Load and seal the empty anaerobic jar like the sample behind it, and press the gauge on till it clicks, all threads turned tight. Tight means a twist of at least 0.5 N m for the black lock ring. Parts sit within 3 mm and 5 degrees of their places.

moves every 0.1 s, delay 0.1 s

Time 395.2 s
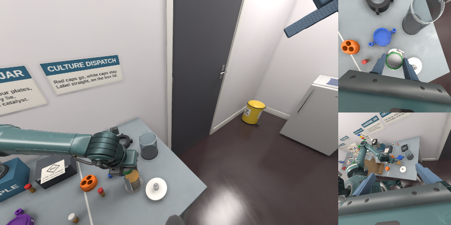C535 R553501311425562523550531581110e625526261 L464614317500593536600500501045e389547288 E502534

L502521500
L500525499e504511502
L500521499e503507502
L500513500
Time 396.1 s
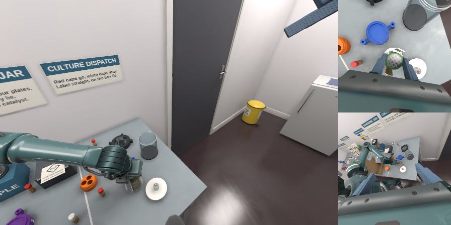C535 R553501311425562523550531581110e625526261 L465625317500593536600500501045e393553291 E502534

hold
hold
hold
L500493500
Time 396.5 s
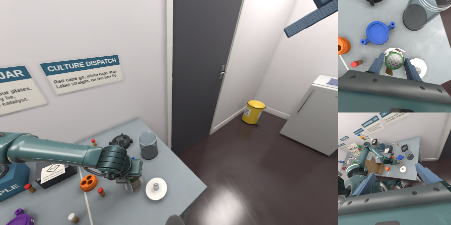C535 R553501311425562523550531581110e625526261 L465625317500593536600500501055e393553291 E502534

L500481500
L500471501500499500500
L500467500499496499500
L500474500498492498500
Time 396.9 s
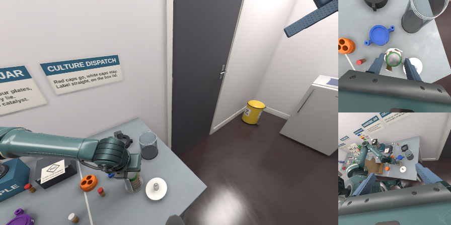C535 R553501311425562523550531581110e625526261 L465616317500593536600500502055e392549290 E502534

L500487500497487498500
L500496500496484497500e506495505
L500500500496483497500e506498505
L499500500496483497500
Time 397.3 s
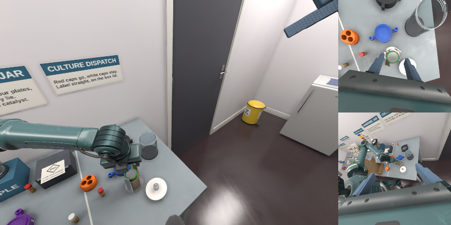C535 R553501311425562523550531581110e625526261 L465611317497595531598496522055e393546291 E502534

L499501499496483497500
L500500500496483497500
L500501499496483497500
L500500500496483497500
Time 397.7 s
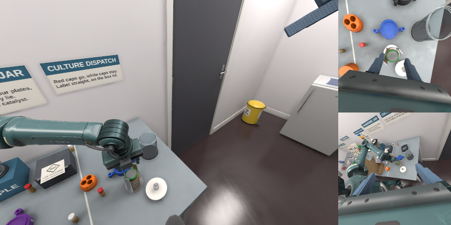C535 R553500311425562523550531581110e625525261 L465610317494597524589494546055e394547292 E502534

L500501500496483496500
L500501499496483497500
L499501499496483497500
L500501500496483497500
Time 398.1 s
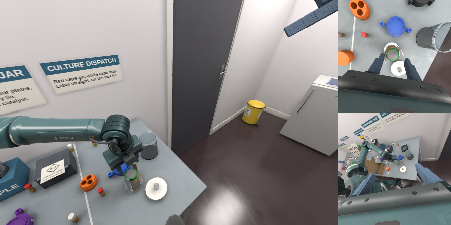C535 R553500311425562523550531581110e625525261 L465611317493598516573494568055e395548293 E502534

L500501500496483497500
L501501499497483497500e499498500
L500501500497483497500
L500501500496483497500
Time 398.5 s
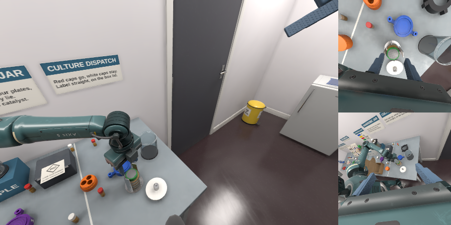C535 R553501311425562523550531581110e625525261 L465611317495599509553495585055e395549293 E502534

L501501500496483496500
L501501500496485497500
L500500500497487498500
L500500500498490498500
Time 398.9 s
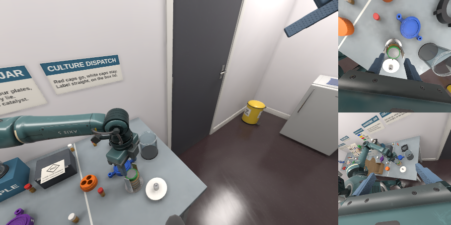C535 R553501311425562523550531581110e625525261 L465612317498600502531499595055e394550292 E502534

L500500499499494499500
hold
hold
L500501500500500499500
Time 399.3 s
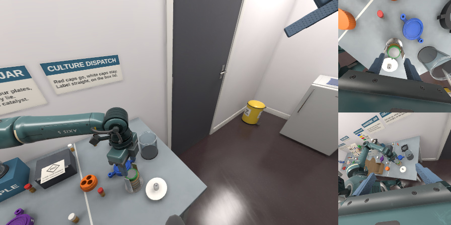C535 R553501311425562523550531581110e625525261 L465612316499600500524500597055e394550292 E502534

hold
L500500500
hold
hold
L500500500500500501473
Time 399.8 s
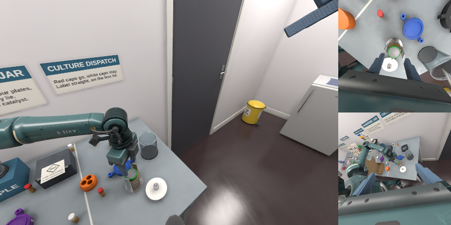C535 R553501311425562523550531581110e625525261 L465612316500600500524500597055e394550292 E502534

hold
L500500500500500500500
hold
hold
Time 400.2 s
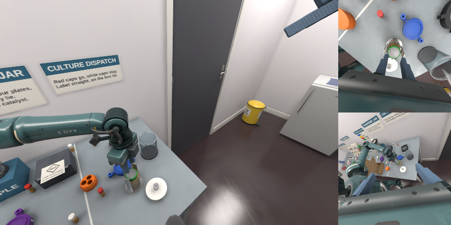C535 R553501311425562523550531581110e625525261 L465612316499600500524500597029e394550292 E502534

hold
L500507500
L500519498
L500524498499500500500
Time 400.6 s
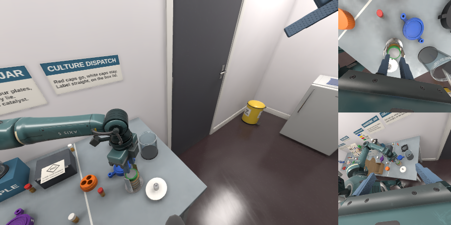C535 R553501311425562523550531581110e625525261 L465615316500600500524500597028e394552292 E502534

L500520499
L500512500
L500506500
L500501500
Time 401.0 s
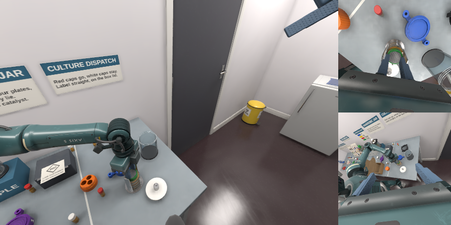C535 R553501311425562523550531581110e625525261 L465621316500600499524501597028e395555292 E502534

hold
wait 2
L500500500500500500518
hold
hold
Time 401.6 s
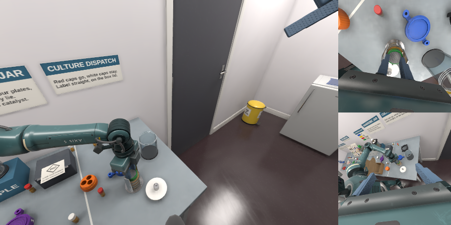C535 R553501311425562523550531581110e625525261 L465621316500600499524501597035e395555292 E502534

hold
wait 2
L500498500
L500487500
L501472501
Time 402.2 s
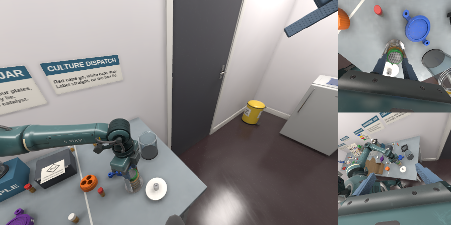C535 R553501311425562523550531581110e625525261 L465621316500600499524501597042e395555292 E502534

L501459505500502500500
L502452510500505500500e502475504
L503453521500509500500
L505458531500513500500
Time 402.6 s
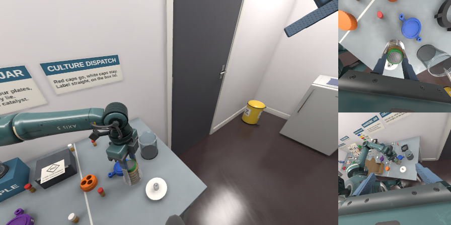C535 R553500311425562523550531581110e625525261 L466605318500600499527501596042e395547293 E502534

L506461537501516499500
L507465539501517499500
L511473543500516500500
L515482547500516500500
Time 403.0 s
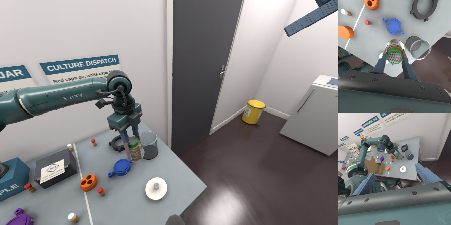C535 R553500311425562523550531581110e625525262 L468588333500600500548500588042e401540298 E502534

L517493548501516500500
L517502544501515500500
L512510532501511500500
L507514518501506500500
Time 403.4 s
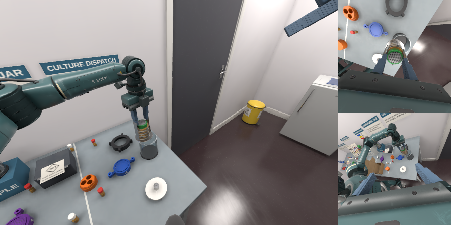C535 R553500311425562523550531581110e625525261 L476584352500600499567501574042e417538305 E502534

L502510508
hold
L500500500
hold
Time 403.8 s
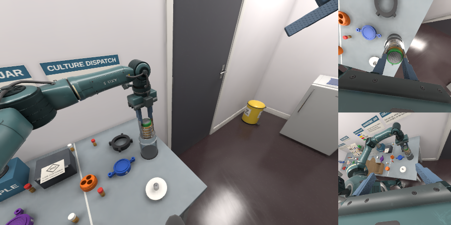C535 R553500311425562523550531581110e625525262 L478588357500600500571500571042e422540307 E502534

hold
L499504499
L498508499
L499512500
L500515500
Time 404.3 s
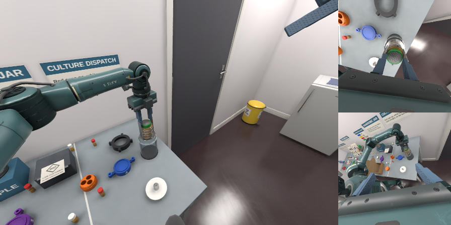C535 R553500311425562523550531581110e625525262 L477590357500600500571500571042e421541307 E502534

L500524500
L499533500
L500537500
L500537500
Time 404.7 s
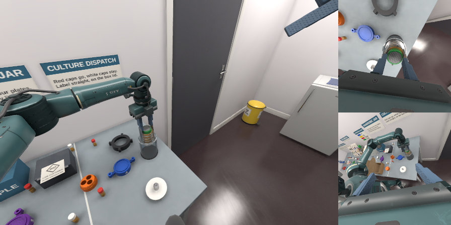C535 R553500311425562523550531581110e625525262 L477600357500600500571500571042e421546307 E502534

L500536500
L500533500
L500523499
L500514499
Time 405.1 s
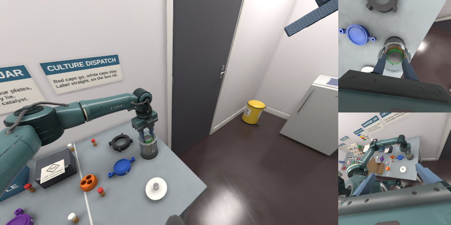C535 R553500311425562523550531581110e625525261 L477616357500600500571500571042e421553306 E502534

L500506500
hold
hold
hold
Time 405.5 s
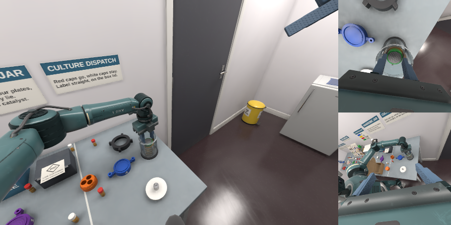C534 R553500311425562523550531581110e625525262 L477619357500600500571500571042e422555307 E502534

L499501500500500500490
hold
hold
hold
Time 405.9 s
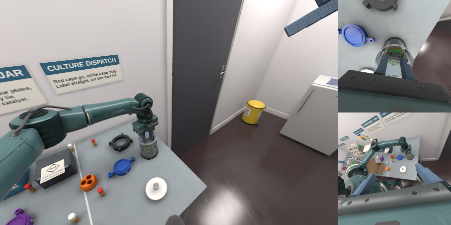C535 R553500311425562523550531581110e625525261 L477620357500600500571500571032e422555306 E502534

L501493500
L501481500
L501471497502502500500
L502468490504505501500
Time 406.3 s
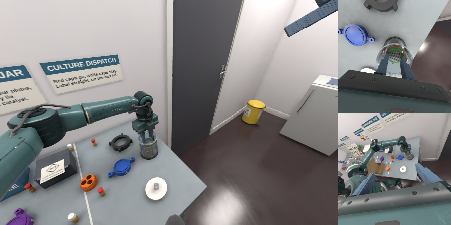C535 R553500311425562523550531581110e625525261 L477616357500600500571500571032e422553306 E502534

L505475482506508503500
L507489475508511504500
L509501471509513504500e487493495
L509504471510514504500
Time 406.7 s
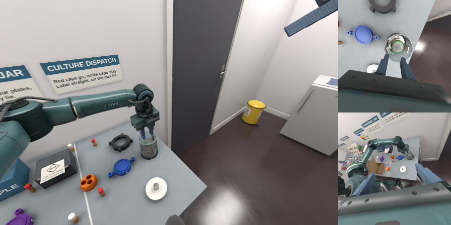C535 R553500311425562523550531581110e625525261 L479607348496599512580496560032e415547305 E502534

L509505472510513505500
L509508471510513505500
L509510472510514505500
L509511472510514504500
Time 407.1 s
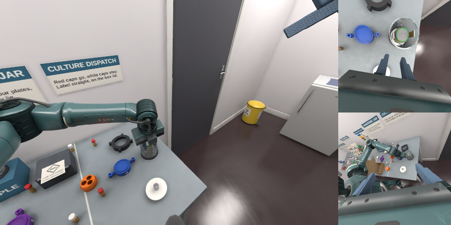C535 R553501311425562523550531581110e625526261 L482609337494596526589494544032e413547304 E502534

L509512473510514504500
L509514473510513505500
L508516474510513505500
L507517475510514505500
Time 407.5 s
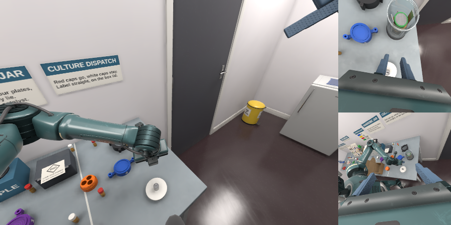C535 R553501311425562523550531581110e625526261 L486614325495591542597494524032e415550305 E502534

L505516477509513504500e512509503
L504514480508511503500e512507503
L503511485506508503500
L501507490504505502500
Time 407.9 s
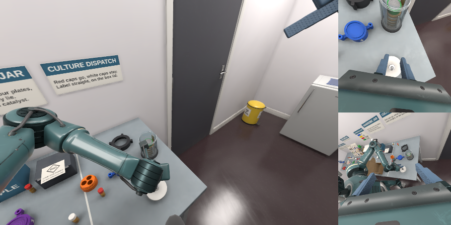C535 R553501311425562523550531581110e625526261 L488621315499583555600498505032e419553306 E502534

L501503495502503501500
hold
L500501500
hold
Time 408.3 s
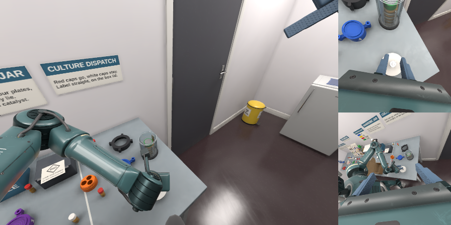C535 R553501311425562523550531581110e625526261 L489623313501581559600500499032e421555306 E502534

hold
hold
L501510497500499500510
L502521495
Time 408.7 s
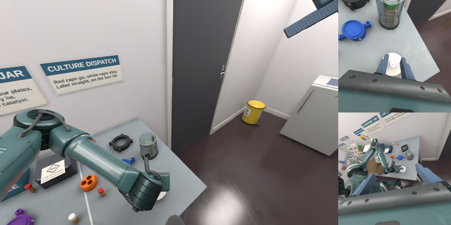C535 R553501311425562523550531581110e625526261 L489625312500581558600500500034e422556306 E502534

L502527496
L501527498
L500522499e505510499
L500515500
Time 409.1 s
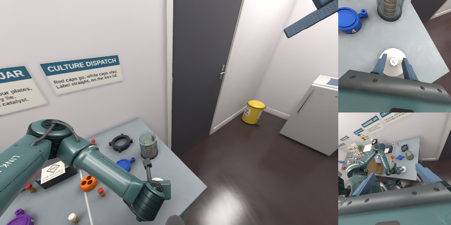C535 R553501311425562523550531581110e625526261 L489636311500581558600500500042e425563306 E502534

L500508500
hold
L500500500
hold
L500500500500500501473
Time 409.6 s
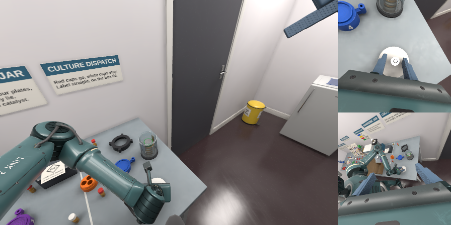C535 R553501311425562523550531581110e625526261 L489638311500581558600499500042e425564305 E502534

hold
hold
hold
hold
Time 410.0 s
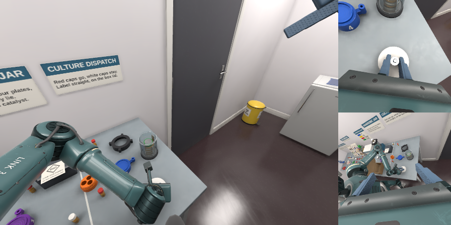C535 R553501311425562523550531581110e625526261 L489638311500581559600500500021e425564306 E502534

hold
L500498500
L500488500
L501476501
L500464502
L500457505500501499500e491472502
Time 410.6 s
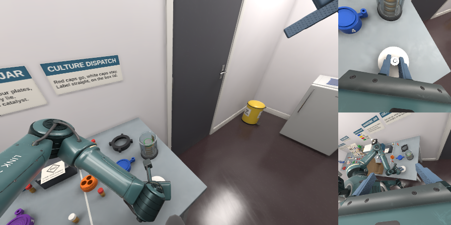C535 R553501311425562523550531581110e625526261 L490631311500581558600500500021e424559306 E502534

L497457516500504500500e484467499
L494462526500507500500e476467494
Re500499499 L492464532500508500500e471468490
L491467534500508500500e471472488
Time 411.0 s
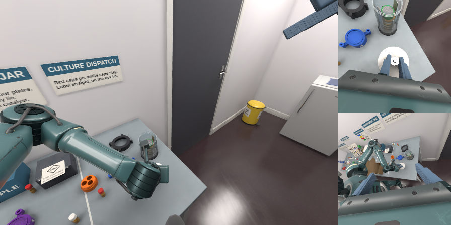C535 R553502311425562523550531581110e625526261 L488614319504581558600500493021e414546304 E502534

L489473538500508500500e473478486
L489480541500508500500e477484487
L489491538500508500500e482492489
L491499533501507500500e489498493
